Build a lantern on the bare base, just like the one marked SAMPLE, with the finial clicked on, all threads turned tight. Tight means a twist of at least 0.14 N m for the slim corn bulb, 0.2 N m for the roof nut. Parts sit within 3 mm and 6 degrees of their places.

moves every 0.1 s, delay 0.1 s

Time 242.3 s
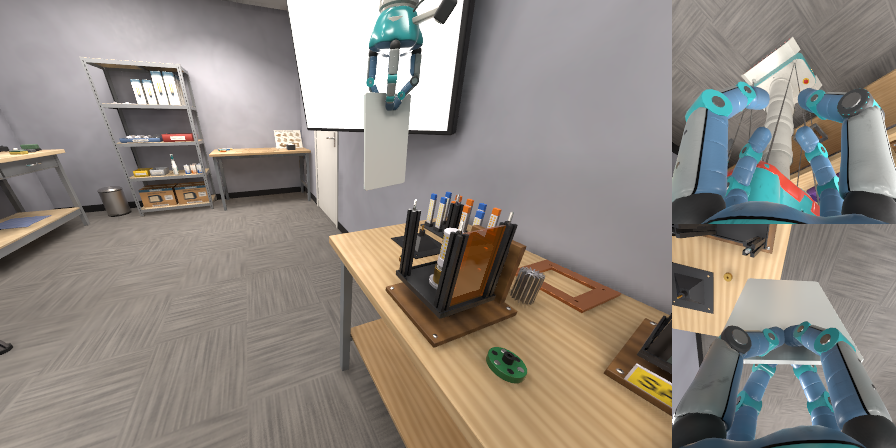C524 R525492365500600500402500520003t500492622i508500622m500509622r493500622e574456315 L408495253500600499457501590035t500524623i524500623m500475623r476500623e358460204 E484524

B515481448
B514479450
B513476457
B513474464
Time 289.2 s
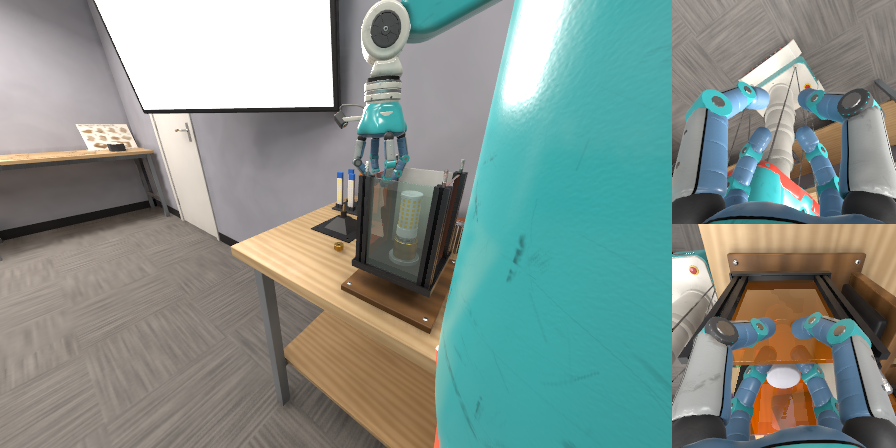C524 R522520356506600499599494514028t500480623i519500623m500521623r479500623e584440340 L414495186500600499408501540035t500524623i524500623m500475623r476500623e408461116 E443524

R507463510500494500500t500489500i512500500m500510500r490500500
R513464522499488501500t500481500i519500500m500518500r482500500
R522476533499482501500t500477500i523500500m500523500r477500500
R528490540499477501500i518500500r483500500
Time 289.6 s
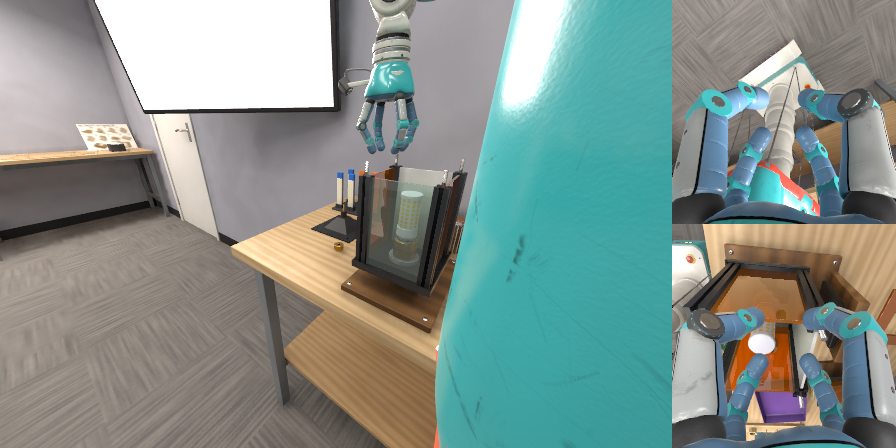C524 R528508365505600499595496531059t500463624i535500623m500536623r465500623e586432333 L414495186500600499408501540035t500524623i524500623m500475623r476500623e408461116 E443524

R532498541499474501500
R533502539499474501500m500504500
R535511535500474501500
R535521530500475502500
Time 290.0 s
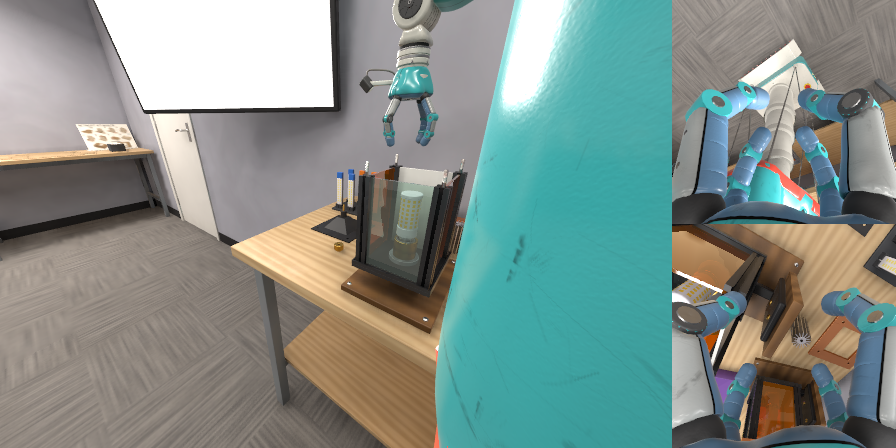C524 R543510382503600500576498564078t500454623i545500623m500545623r455500623e588433332 L414495186501600499408501540035t500524623i524500623m500475623r476500623e408461116 E443524

R535527527500476502500
R535530525500478501500
R534532521501480500500
R535535518501480501500
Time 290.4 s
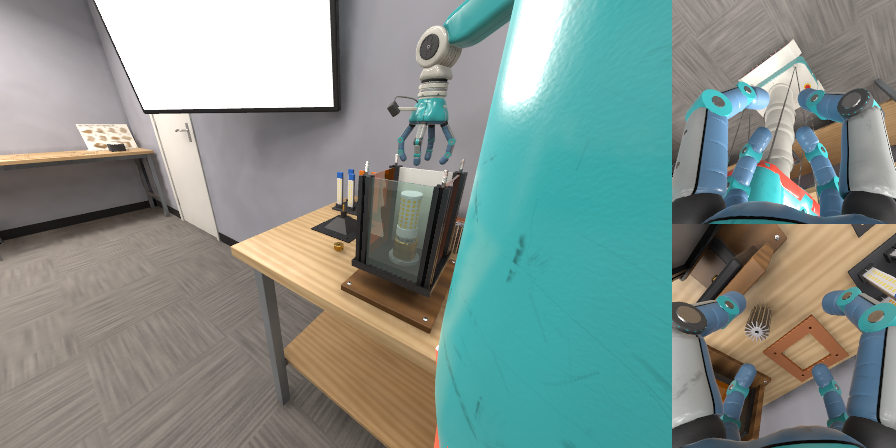C524 R558524393501600500551500586078t500454623i546500623m500546623r455500623e589438335 L414495186501600499408501540035t500524623i524500623m500475623r476500623e408461116 E443524

R535535514500480501500
R536535512500479500500
R536535512501479500500
R536535511501479500500
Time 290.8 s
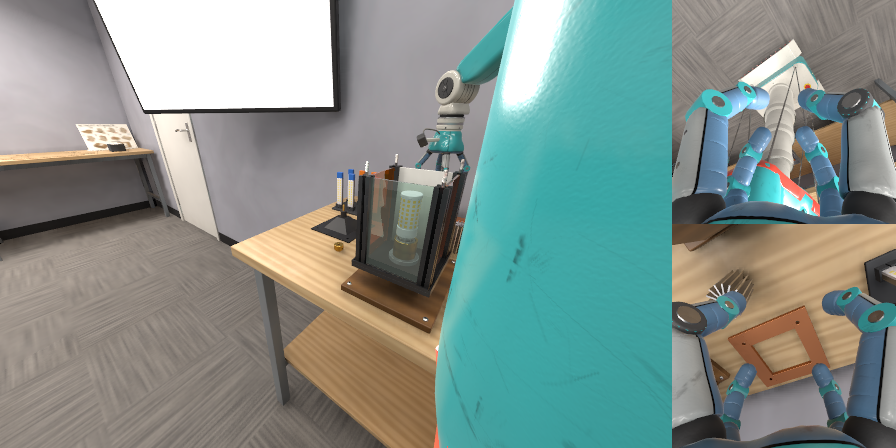C524 R576542400499600500518500598078t500454623i546500623m500546623r455500623e588445340 L414495186500600499408501540035t500524623i524500623m500475623r476500623e408461116 E443524

R537537508500481500500
R534538506500484500500
R529541505501487500500
R524542503501489500500
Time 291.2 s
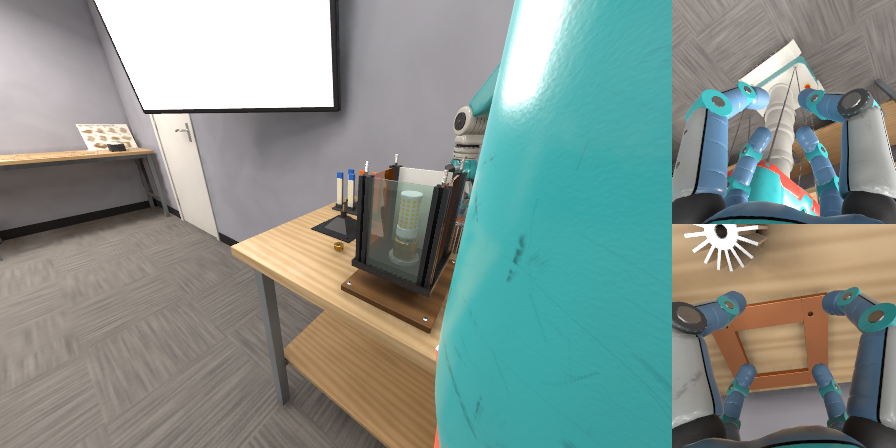C524 R589557402499600500497500600078t500454623i546500623m500546623r455500623e587457346 L414495186500600499408501540035t500524623i524500623m500475623r476500623e408461116 E443524

R518537502500491499500
R513528501500494499500
R507514500500497500500
R502503500
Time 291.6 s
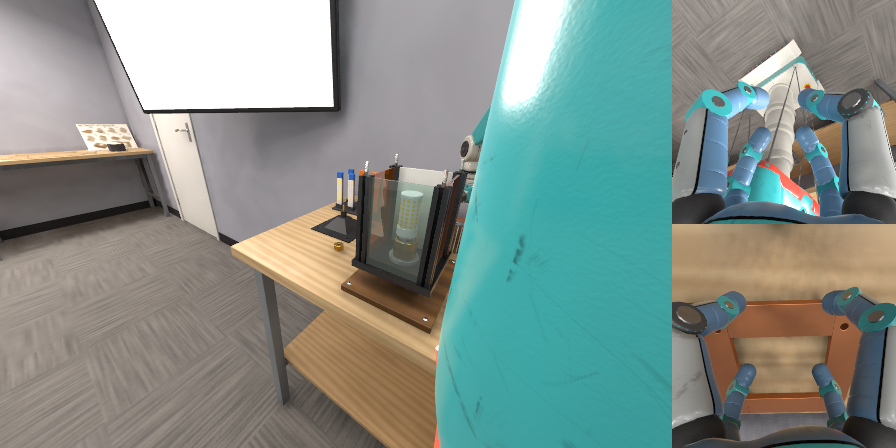C524 R595570403500600500487500599078t500454623i546500623m500546623r455500623e585468349 L414495186500600499408501540035t500524623i524500623m500475623r476500623e408461116 E443524

hold
hold
hold
hold
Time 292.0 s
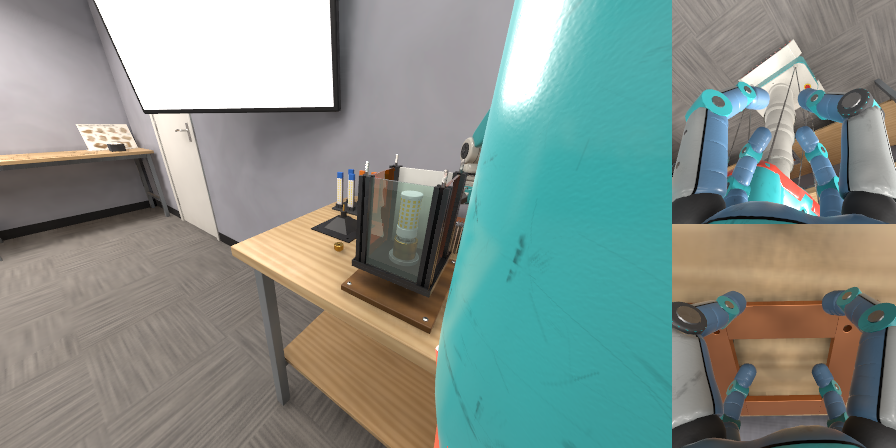C524 R595570403500600500487500599078t500454623i546500623m500546623r455500623e585468349 L414495186500600499408501540035t500524623i524500623m500475623r476500623e408461116 E443524

hold
R500499500
hold
hold
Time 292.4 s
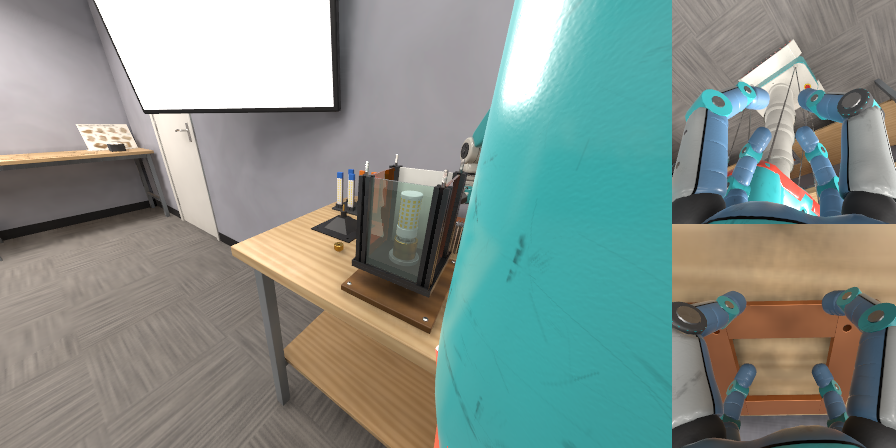C524 R595570403500600500487500599078t500454623i546500623m500546623r455500623e585468349 L414495186500600499408501540035t500524623i524500623m500475623r476500623e408461116 E443524

R500506497t500503500i495500500m500495500r505500500
R500513495t500510499i486500498m500486498r514500498
R501515496t500505500i493500500m500493500r507500500
R501513498t500499500i503500500m500503500r497500500
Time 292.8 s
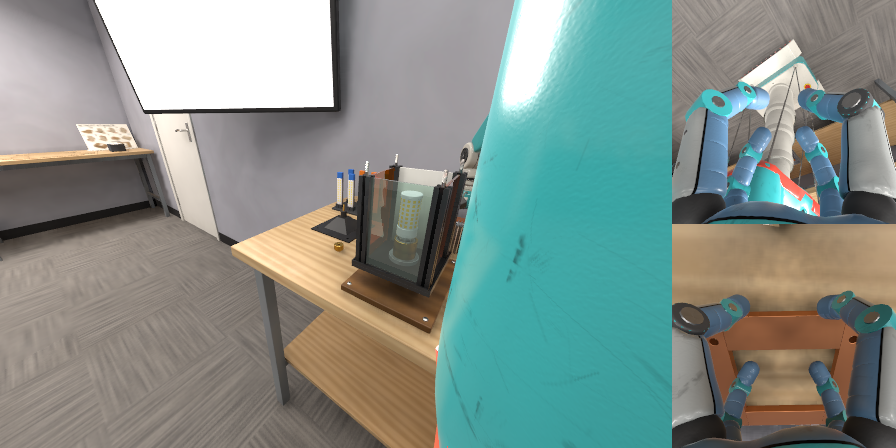C524 R595575401500600500487500599062t500461623i537500622m500537622r464500622e585471349 L414495186500600499408501540035t500524623i524500623m500475623r476500623e408461116 E443524

R500507499i507500501r492500501
Rt500496500
Rt500497500m500505500r494500501
Rt500497500m500505500r494500501
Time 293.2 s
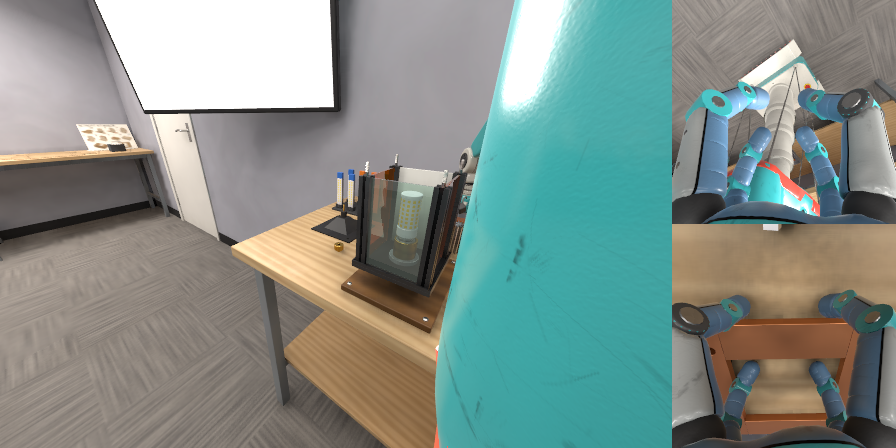C524 R595576401500600500487500599073t500457623i543500623m500543623r460500622e585473350 L414495186500600499408501540035t500524623i524500623m500475623r476500623e408461116 E443524

Rt500504500i496500500m500497500r502500501
Ri495500500r504500501
R500501500t500505500
Rt500505500i495500500m500495500r504500500
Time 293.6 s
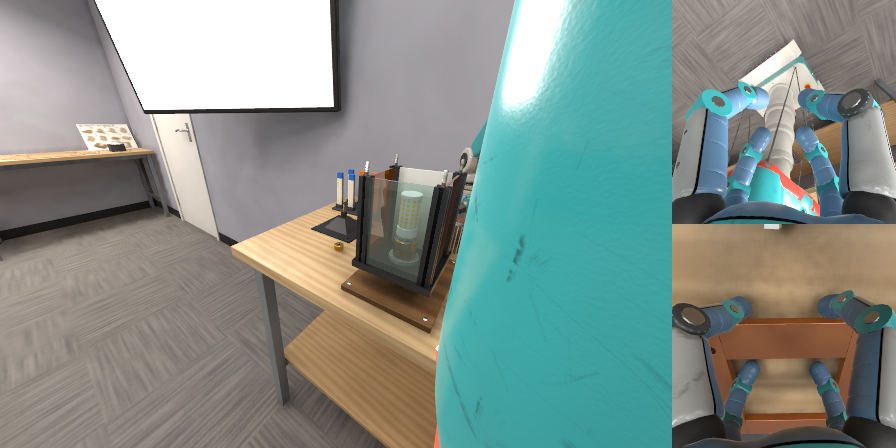C524 R595576401500600500487500599066t500460623i540500623m500540623r461500623e585472350 L414495186500600499408501540035t500524623i524500623m500475623r476500623e408461116 E443524

R499499499t500505500i495500500m500496500r505500500e503501499
R499494499t500505500i495500500m500495500e506496496
R500488499t500505500i495500500m500496500r504500500e503491498
R501482500t500505500i495500500m500496500r504500500
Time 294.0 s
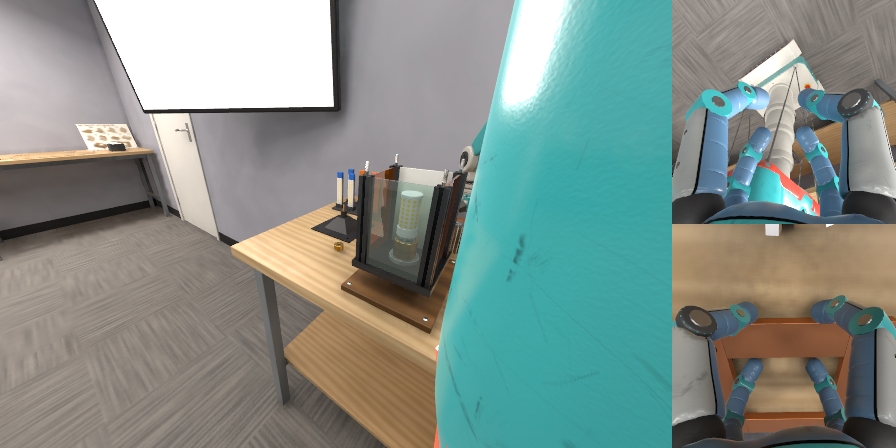C524 R595573401500600500487500599055t500467623i534500623m500535623r466500623e586470349 L414495186500600499408501540035t500524623i524500623m500475623r476500623e408461116 E443524

R499482500t500505500i495500500m500496500r504500500
R500488500t500505500i495500500m500496500r504500500
Rt500505500i495500500m500496500r504500500
R501499500t500505500i495500500m500496500r504500500
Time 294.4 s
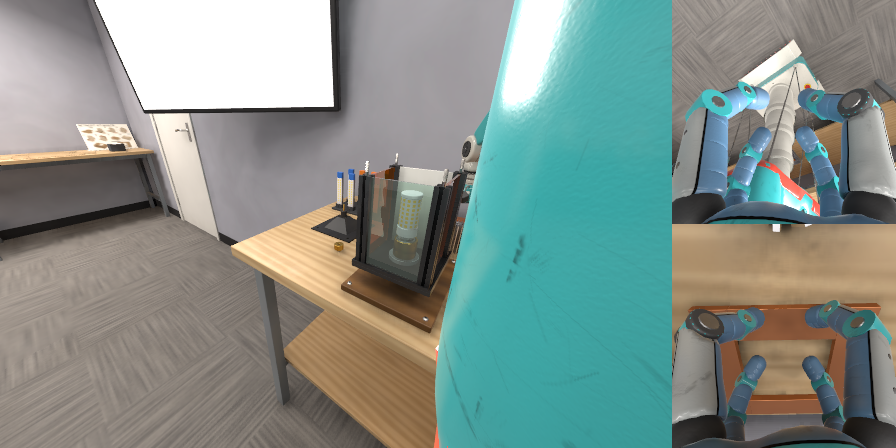C524 R595569401500600500487500599045t500472623i529500623m500531623r470500623e586466348 L414495186500600499408501540035t500524623i524500623m500475623r476500623e408461116 E443524

Rt500504500i495500500m500496500r504500500
Rt500504500i495500500m500496500r504500500
Rt500504500i495500500m500496500r504500500
Rt500504500i495500500m500496500r504500500
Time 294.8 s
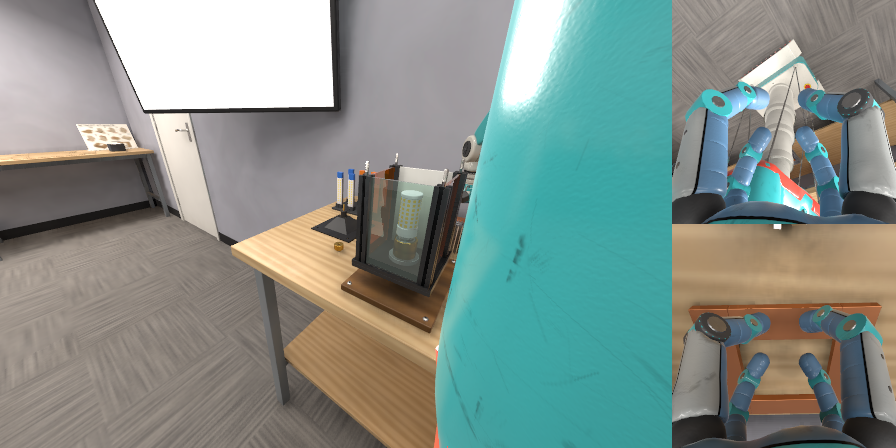C524 R595569401500600500487500599035t500478623i523500623m500526623r475500623e586466348 L414495186500600499408501540035t500524623i524500623m500475623r476500623e408461116 E443524

Rt500504500i495500500m500496500r504500500
Rt500504500i495500500m500496500r504500500
Rt500504500i495500500m500496500r504500500
Rt500504500i495500500m500496500r504500500
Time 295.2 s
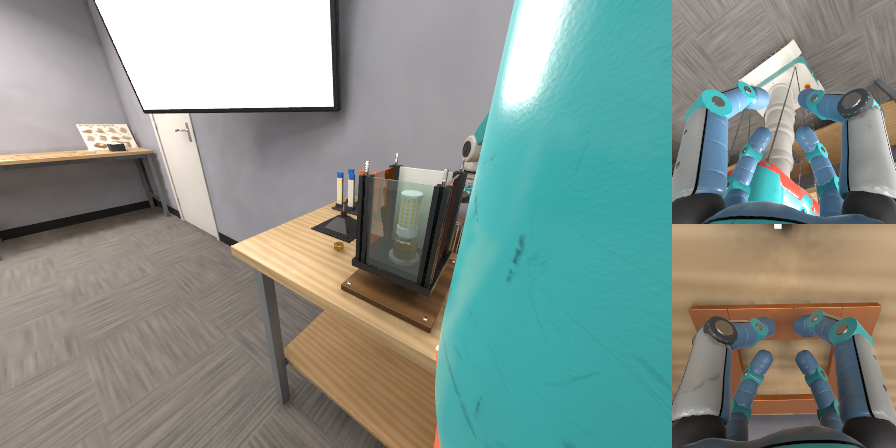C524 R595569401500600500487500599025t500483623i518500623m500522623r479500623e586466348 L414495186500600499408501540035t500524623i524500623m500475623r476500623e408461116 E443524

Rt500504500i495500500m500496500r504500500
Rt500504500i495500500m500496500r504500500
Rt500504500i495500500m500496500r504500500
Rt500504500i495500500m500496500r504500500
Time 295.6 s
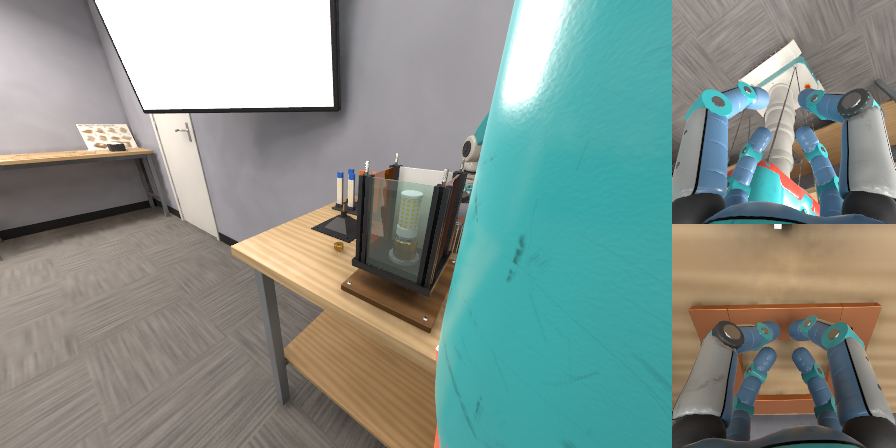C524 R595569401500600500487500599016t500488623i512500623m500517623r483500623e586466348 L414495186500600499408501540035t500524623i524500623m500475623r476500623e408461116 E443524

Rt500505500i494500500m500496500r505500500
Rt500505500i494500499m500496500r505500500
Rt500505500i494500499m500496500r505500500
Rt500505500i494500499m500495500r505500500
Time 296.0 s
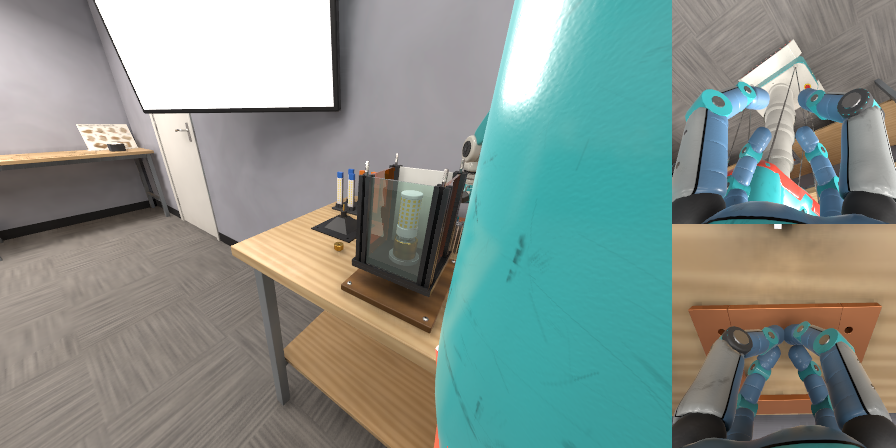C524 R595569401500600500487500599007t500493624i508500624m500513623r488500623e586466348 L414495186500600499408501540035t500524623i524500623m500475623r476500623e408461116 E443524

Rt500505500m500495500r505500500
Rt500492499i508500499m500503500r495500500
Rt500482500i517500499m500513500r486500500
Rt500477499i524500499m500522500r478500500
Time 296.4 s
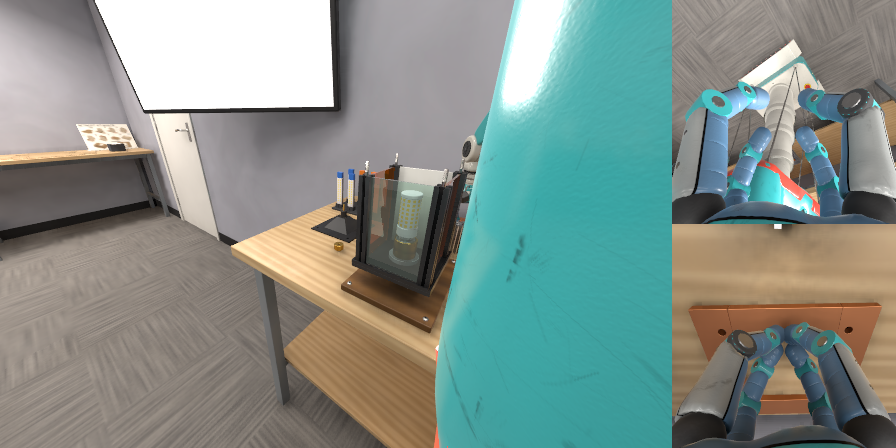C524 R595569401500600500487500599022t500482624i516500623m500517623r483500623e586466348 L414495186500600499408501540035t500524623i524500623m500475623r476500623e408461116 E443524

Rt500473499i529500500m500527500r473500500
Rt500476499i526500500m500525500r475500500
hold
hold
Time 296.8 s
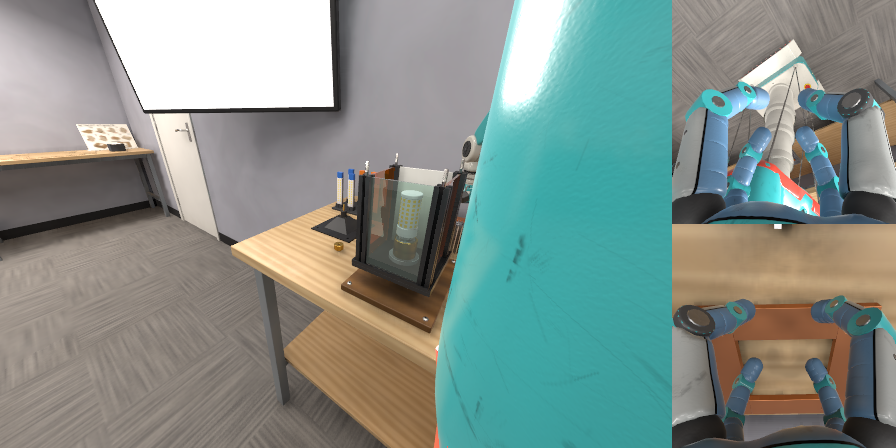C524 R595569401500600500487500599074t500456623i543500624m500543623r457500624e586466348 L414495186500600499408501540035t500524623i524500623m500475623r476500623e408461116 E443524

hold
hold
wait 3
R500501500
R500503500
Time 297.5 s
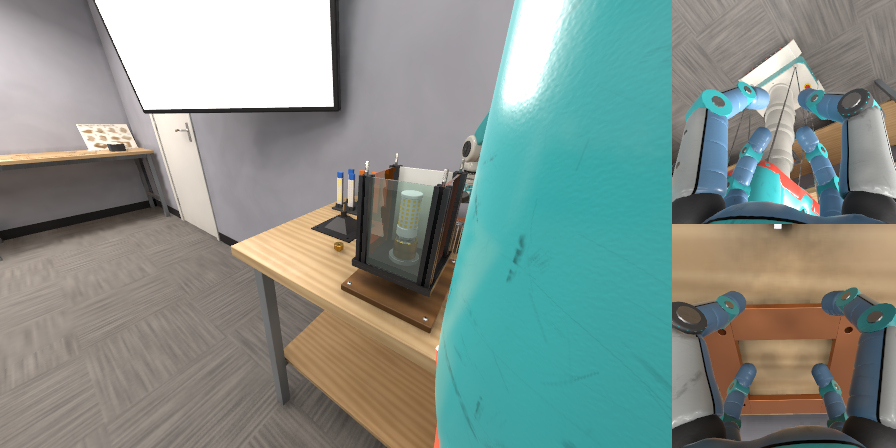C524 R595569401500600500487500599078t500454623i545500623m500545623r455500623e586467348 L414495186500600499408501540035t500524623i524500623m500475623r476500623e408461116 E443524

R500502500
hold
hold
R500506500t500503500i496500500m500496500r504500500
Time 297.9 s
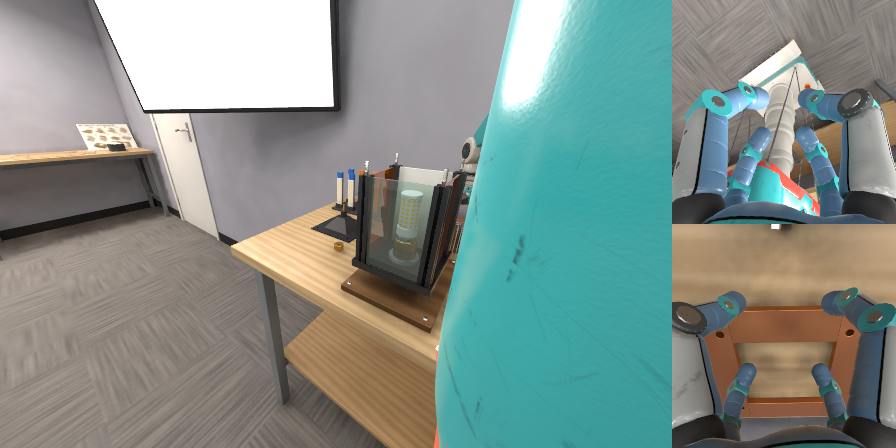C524 R595570401500600500487500599078t500454623i545500623m500545623r455500623e586467348 L414495186500600499408501540035t500524623i524500623m500475623r476500623e408461116 E443524

R501513500t500510499i486500498m500486498r514500498
R501514499t500504500i494500500m500494500r506500500
R500511499t500499500i502500500m500503500r497500500
R500506500m500507501
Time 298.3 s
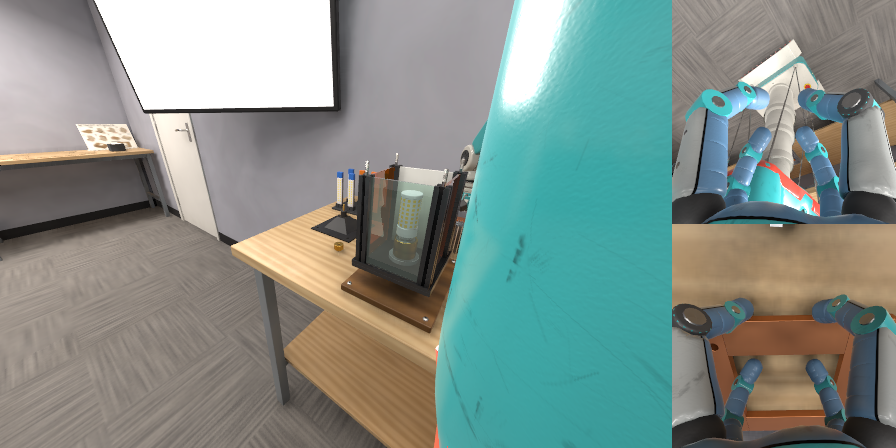C524 R595576401500600500487500599066t500459623i538500623m500538623r462500623e586472349 L414495186500600499408501540035t500524623i524500623m500475623r476500623e408461116 E443524

R500502500t500497500
Ri503500500r494500501
Ri503500500m500502500r494500501
Rt500504500i496500500m500496500r502500501
Rt500505500m500495500r504500500
Rt500505500
